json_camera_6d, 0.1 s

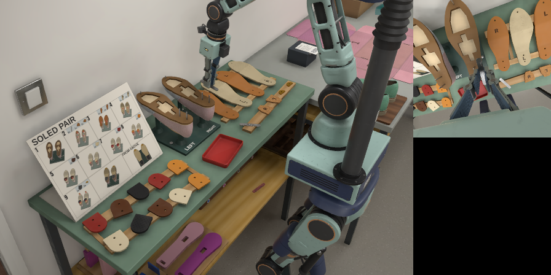R 11 -205 1544, -12 72 69, 62 -49 61, 13. Base. Camera 1006, 0 -78 -62
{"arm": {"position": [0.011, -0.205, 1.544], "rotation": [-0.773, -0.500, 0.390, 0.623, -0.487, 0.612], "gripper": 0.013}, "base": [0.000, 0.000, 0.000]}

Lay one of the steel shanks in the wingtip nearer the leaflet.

{"arm": {"position": [-0.045, -0.192, 1.520], "rotation": [-0.776, -0.530, 0.340, 0.609, -0.494, 0.620], "gripper": 0.009}, "base": [0.000, 0.000, 0.000]}
